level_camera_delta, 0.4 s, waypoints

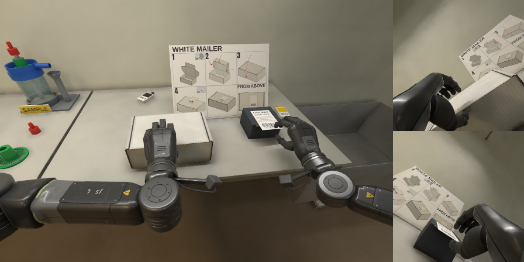R 277 374 437, -12 53 84, -7 -85 52, 23, tips 15 28 125, 21 65 125, 4 65 125, -12 66 121, -27 68 109. L -72 361 364, -11 70 71, 10 72 -69, 47, tips 15 -21 124, 21 -82 125, 4 -85 125, -12 -83 121, -27 -82 110. Base. Head -8 31. Camera 468, 1 65 76, 100 -2 0

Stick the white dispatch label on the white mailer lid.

R500500500500500501499t500498499i500500500m500500500r500501500l500501500 L453465512500534500492t500501501i500508500m500511500r500505500l500504500 B500501500 E500500
